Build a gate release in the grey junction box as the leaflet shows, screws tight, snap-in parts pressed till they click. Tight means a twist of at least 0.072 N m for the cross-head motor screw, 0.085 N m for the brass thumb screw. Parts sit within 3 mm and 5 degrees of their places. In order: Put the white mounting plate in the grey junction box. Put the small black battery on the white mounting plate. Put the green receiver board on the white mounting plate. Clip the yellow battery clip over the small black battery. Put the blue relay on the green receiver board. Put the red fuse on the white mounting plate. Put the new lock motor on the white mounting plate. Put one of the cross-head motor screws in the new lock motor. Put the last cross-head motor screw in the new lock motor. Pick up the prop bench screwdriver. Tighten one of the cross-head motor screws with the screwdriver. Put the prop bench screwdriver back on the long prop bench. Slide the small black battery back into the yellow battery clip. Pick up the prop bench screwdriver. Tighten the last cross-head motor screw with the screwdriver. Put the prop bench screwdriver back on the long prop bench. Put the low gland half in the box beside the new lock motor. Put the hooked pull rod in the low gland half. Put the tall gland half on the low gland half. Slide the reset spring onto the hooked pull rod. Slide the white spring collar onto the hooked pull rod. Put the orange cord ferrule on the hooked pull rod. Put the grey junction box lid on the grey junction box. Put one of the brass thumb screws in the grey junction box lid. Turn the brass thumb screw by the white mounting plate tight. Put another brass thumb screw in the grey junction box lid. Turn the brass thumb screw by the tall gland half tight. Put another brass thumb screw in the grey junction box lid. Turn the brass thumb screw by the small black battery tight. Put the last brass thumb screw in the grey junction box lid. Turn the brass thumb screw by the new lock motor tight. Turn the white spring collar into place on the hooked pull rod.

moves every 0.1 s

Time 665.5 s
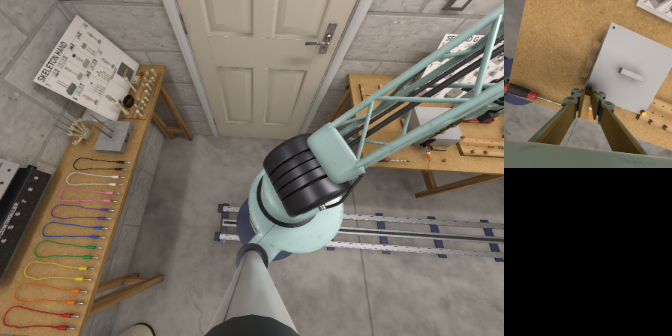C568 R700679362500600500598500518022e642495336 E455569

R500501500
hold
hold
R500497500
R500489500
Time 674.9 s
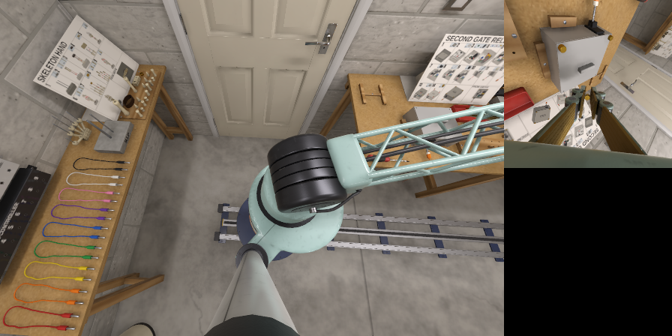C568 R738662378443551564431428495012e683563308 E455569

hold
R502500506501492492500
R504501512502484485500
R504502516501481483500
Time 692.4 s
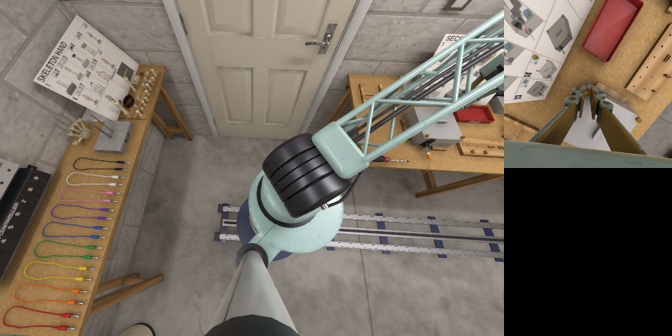C568 R742679400500600499532499405012e656528354 E455569

R500500500500502500500
R500500500500516500500
R500500500500532500500
R500500500500539500500
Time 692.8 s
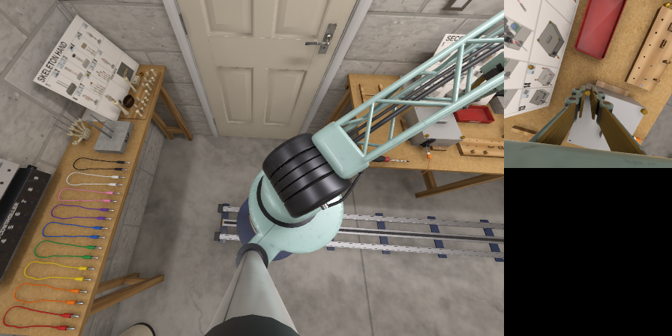C568 R742679400500600499507499400012e656528354 E455569

R500500500501540500500
R500500500501541500500
R500500500500541500500
R500500500500541500500
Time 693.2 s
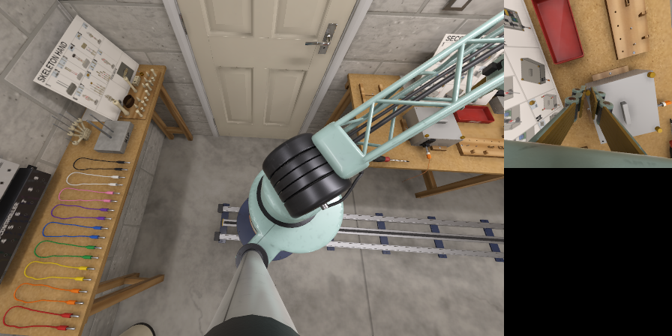C568 R742679400500600500447500415012e656528353 E455569

R500500500500540500500
R500500500500540500500
R500500500500540500500
R500500500500541500500
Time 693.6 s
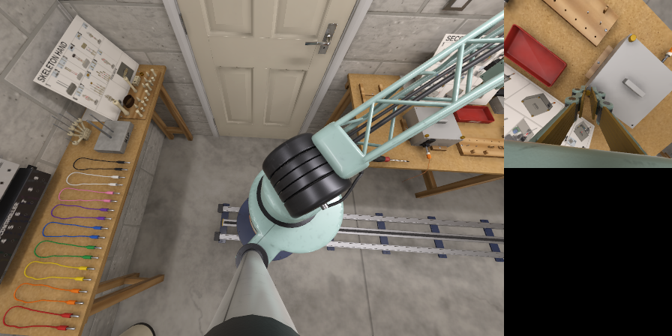C568 R742679400500600500408500462012e656528354 E455569

R500500500500541500500
R500500500500540500500
R500500500500540500500
R500500500500541500500
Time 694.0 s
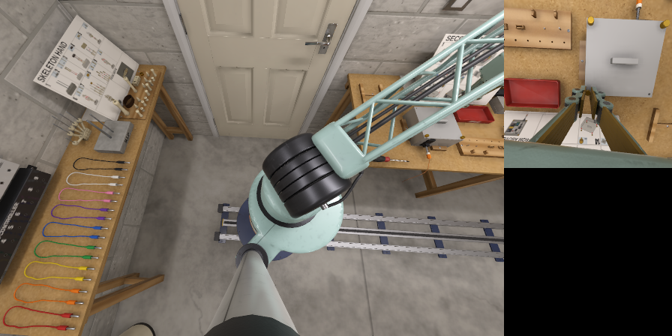C568 R742679400500600500403500523012e656528354 E455569

R500500500500541500500
R500500500500540500500
R500500500500540500500
R500500500500541500500
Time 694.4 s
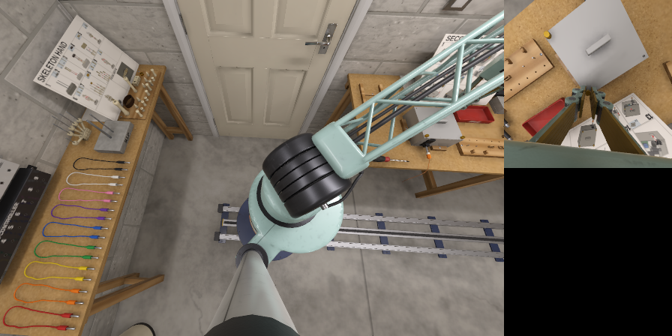C568 R742679400500600500435500576012e656528354 E455569

R500500500500541500500
R500500500500541500500
R500500500500541500500
R500500500500540500500
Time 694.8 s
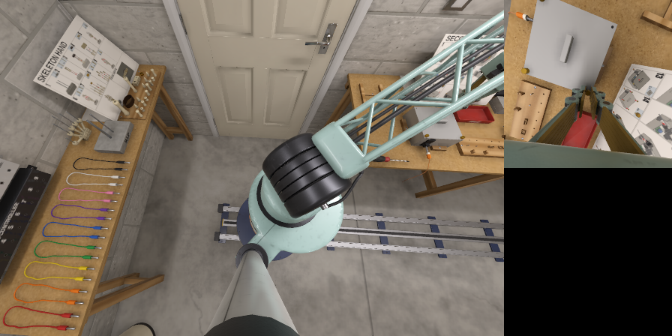C568 R742679400500600500493500600012e656528354 E455569

R500500500500540500500
R500500500500540500500
R500500500500541500500
R500500500500541500500
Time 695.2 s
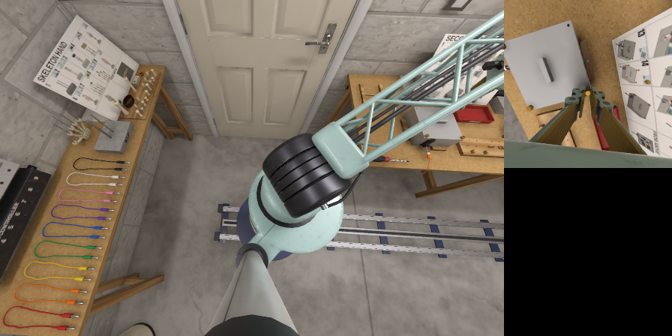C568 R742679400500600500552501585012e656528354 E455569

R500500500500541499500
R500500500500540499500
R500500500500540500500
R500500500500541500500
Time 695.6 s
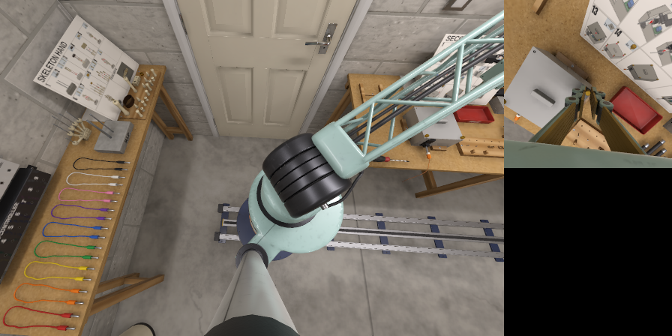C568 R742679400500600499592500538012e656528354 E455569

R500500500500541500500
R500500500500540500500
R500500500500540500500
R500500500500541500500
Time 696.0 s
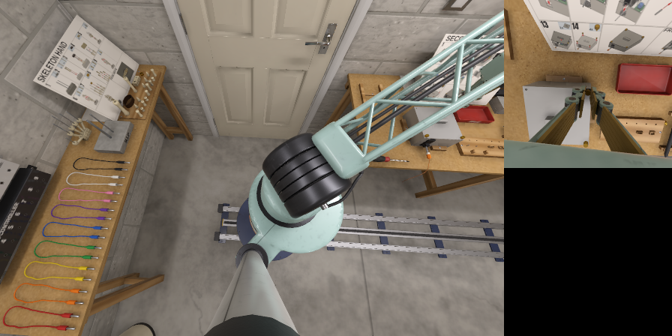C568 R742679400499600500597500477012e656528354 E455569

R500500500500541499500
R500500500500541499500
R500500500500537500500
R500500500500521500500
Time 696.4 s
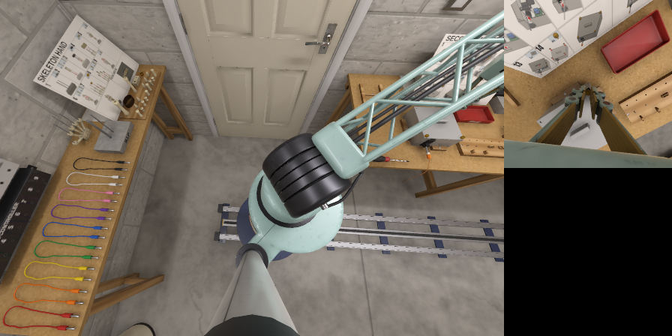C568 R742679400500600500567500425012e656528353 E455569

R500500500500506500500
hold
R500500500500500500500
R500500500500500500510
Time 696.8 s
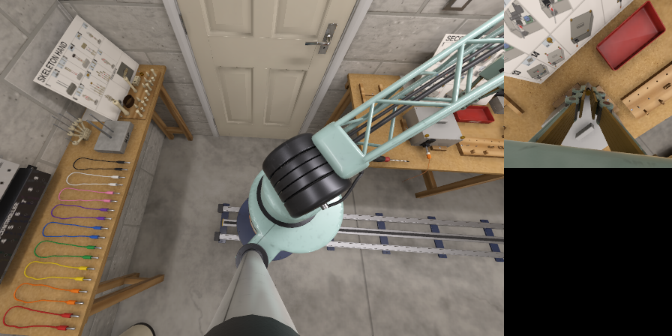C568 R742679400500600500562500422012e656528354 E455569

R500500500500500500508
hold
hold
R500501500500496500500
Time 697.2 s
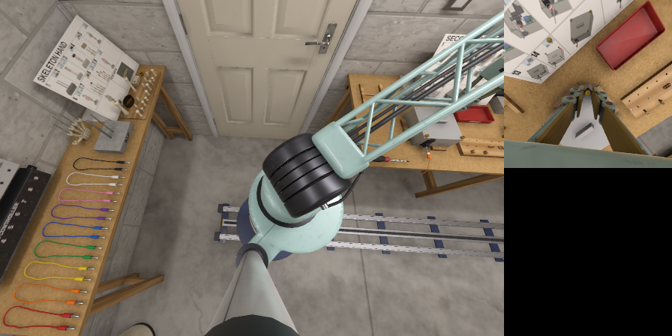C568 R742679400500600500563500422020e656528353 E455569

R500501500500481500500
R500501500500466500500
R500501500500460500500
R500501500500459500500
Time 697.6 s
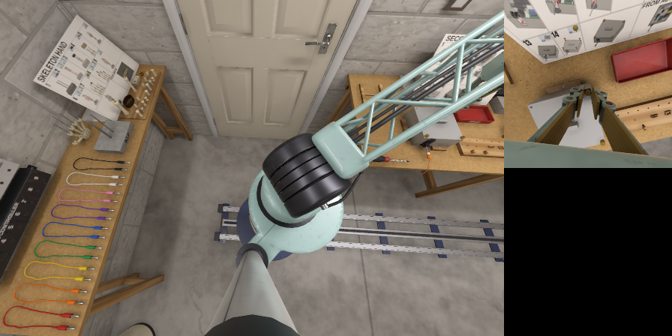C568 R742679400500600500593500462020e656528354 E455569

R500501500500459500500
R500501500500459500500
R500501500500459500500
R500501500500459500500
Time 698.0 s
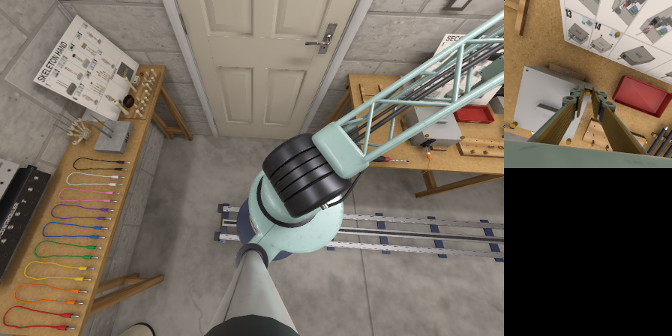C568 R742679400500600500597500524020e656528354 E455569

R500501499500459500500
R500501499500459500500
R500501500500460500500
R500501500500460500500
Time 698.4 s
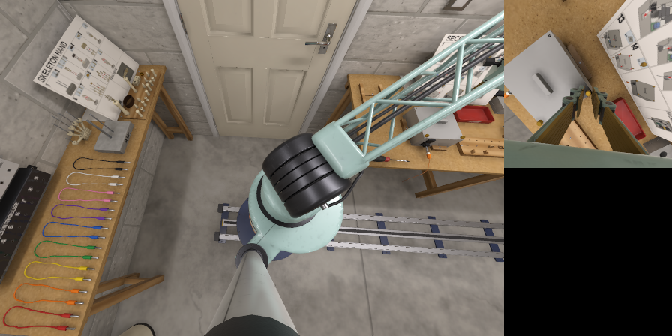C568 R742679400500600500564500576020e656528354 E455569

R501501500500460500500
R501501500500459500500
R501501500500459500500
R500501500500459500500
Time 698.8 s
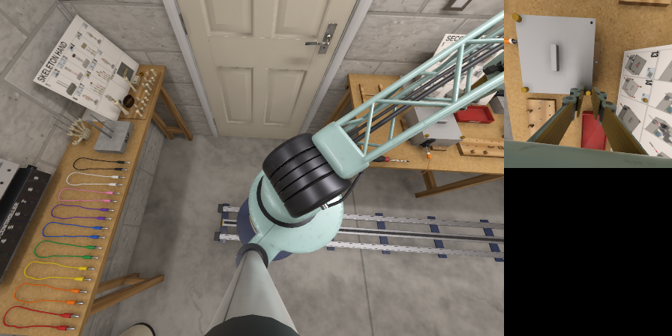C568 R742679400500600499507501600020e656528354 E455569

R500501500501460500500
R500501501501460500500
R501501501500460500500
R500501501500459500500
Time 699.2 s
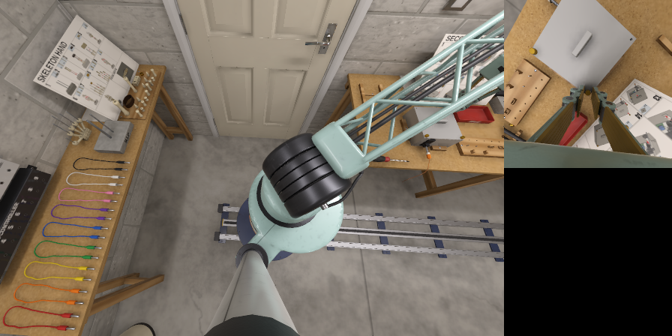C568 R742679400500600500447500585020e656528354 E455569

R500501500500459500500
R500501499500459500500
R500501500500459500500
R500501499500460500500
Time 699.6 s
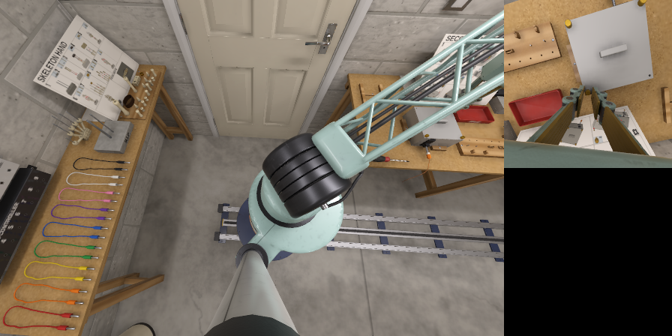C568 R742679400500600500407500537020e656528354 E455569

R500501500500460500500
R500501500500459500500
R500501500501459500500
R500501499501460500500
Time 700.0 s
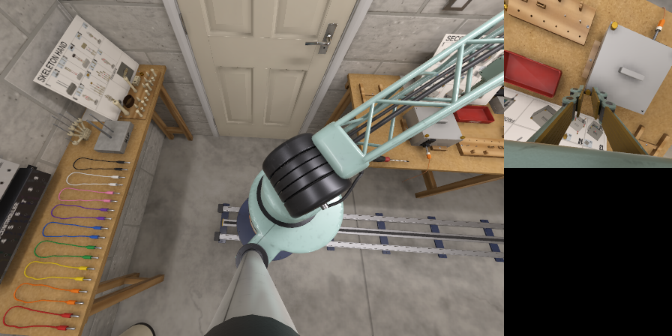C568 R742679400499600500403499476020e656528354 E455569

R500501499500460500500
R500501500500459499500
R500501500500459500500
R500501500500459500500
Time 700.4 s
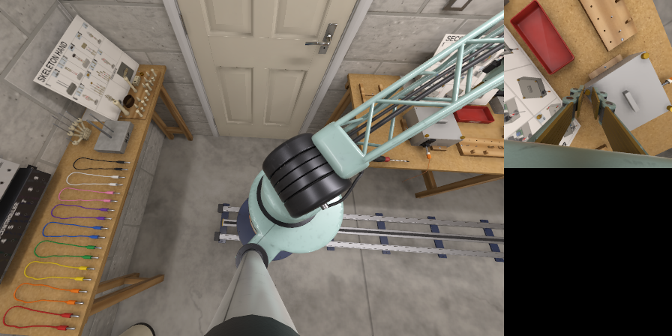C568 R742679400500600499436499423020e656528354 E455569

R501501500500460500500
R500501500500460500500
R500501500500459500500
R500501501500459500500
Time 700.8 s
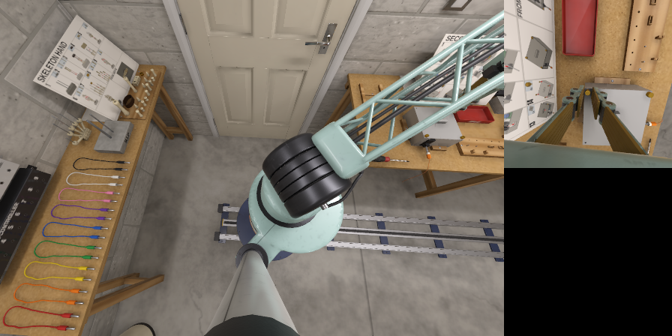C568 R742679400500600499493499400020e656528354 E455569

R501501501501460500500
R501501500501466500500
R500501500500482500500
R500501500500495500480
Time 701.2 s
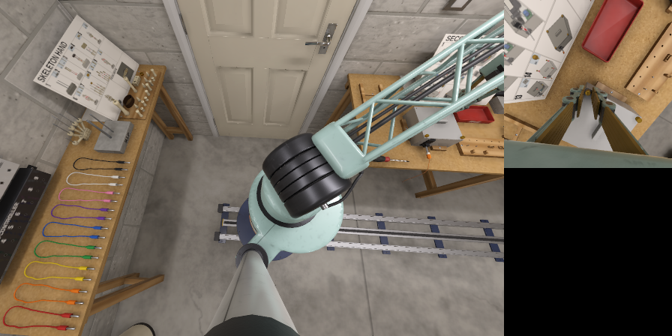C568 R742679400500600499532500405020e656528354 E455569

hold
hold
hold
hold
hold
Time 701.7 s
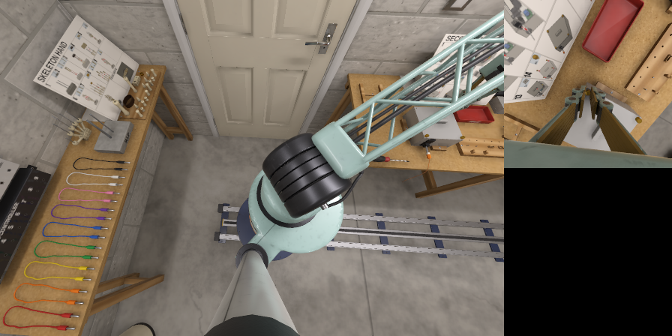C568 R742679400500600500532500405012e656528354 E455569

R500501500500507500500
R500501500500523500500
R500501500500536500500
R500501500500540500500
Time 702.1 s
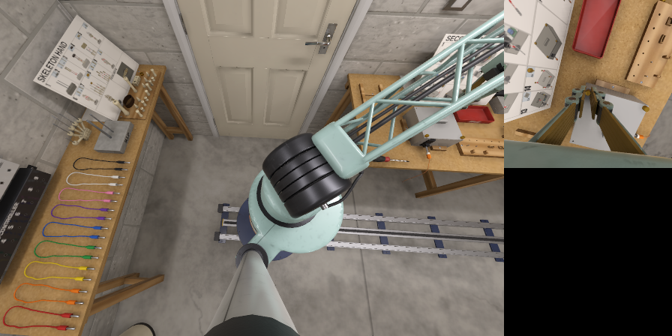C568 R742679400500600500501500400012e656528353 E455569

R500501500500541500500
R500501500500541500500
R500501500500541500500
R500501500500541500500
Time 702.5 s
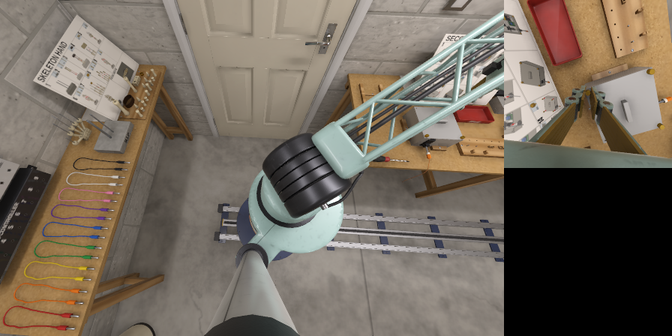C568 R742679400500600500443500418012e656528354 E455569

R500501500500542500500
R500501500500542500500
R500501500500541500500
R500501500500541500500
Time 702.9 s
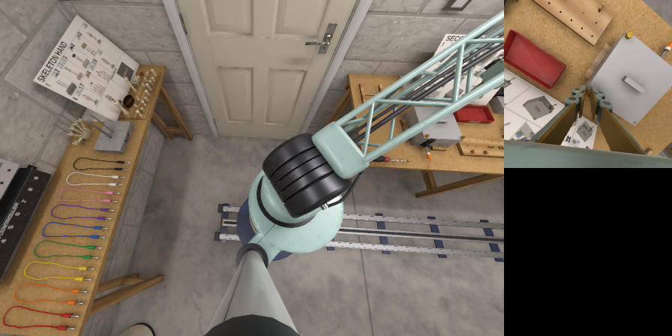C568 R742679400500600500405500468012e656528354 E455569

R500501500500541500500
R500501500500540500500
R500501500500541500500
R500501500500541500500
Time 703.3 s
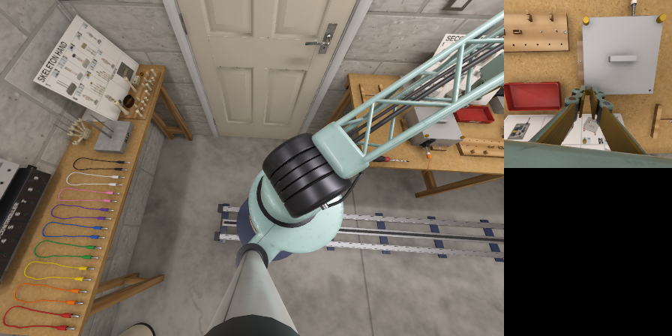C568 R742679400500600500404500530012e656528354 E455569

R500501500500540500500
R500501500500541500500
R500501500500541500500
R500501500500541500500
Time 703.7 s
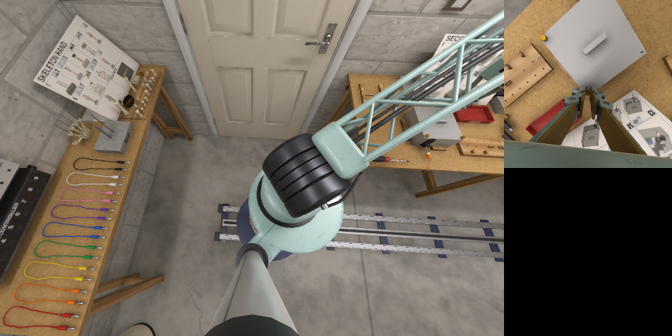C568 R742679400500600500440500580012e656528354 E455569

R500501500500540500500
R500501500500540500500
R500501500500541500500
R500501500500541500500
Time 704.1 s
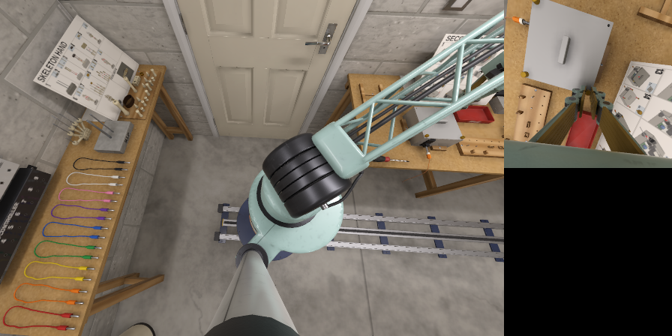C568 R742679400500600500498500600012e656528354 E455569

R500501500500541500500
R500501500500540500500
R500501500500540500500
R500501500500541500500
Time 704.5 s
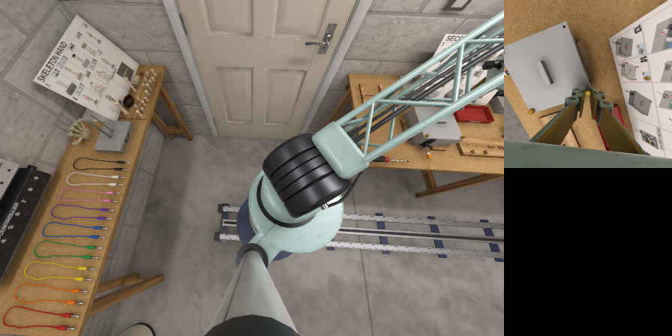C568 R742679400500600500557501582012e656528354 E455569

R500501500500541500500
R500501500500541500500
R500501500500541499500
R500501500500540499500
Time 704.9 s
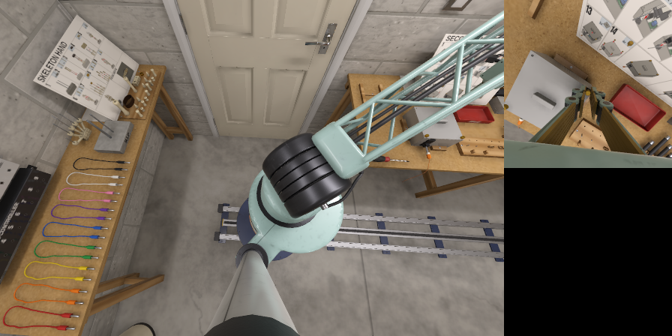C568 R742679400500600500595500532012e656528354 E455569

R500501501500540500500
R500501501500541500500
R500501501500541499500
R500501500500540499500
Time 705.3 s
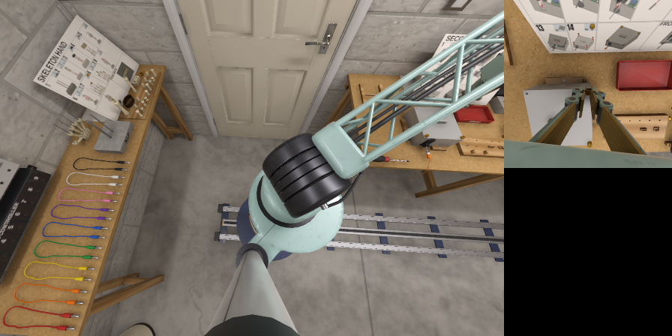C568 R742679400500600500595500470012e656528354 E455569

R500501500500540500500
R500501501500541500500
R500501501500532500500
R500501501500515500500
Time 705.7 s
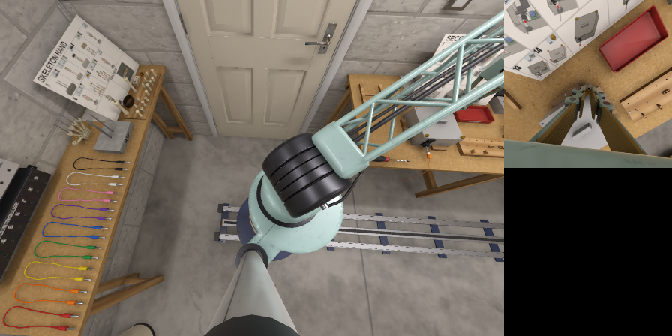C568 R742679400500600500564500423012e656528354 E455569

hold
hold
R500501500500499500510
R500501500500499500508
hold
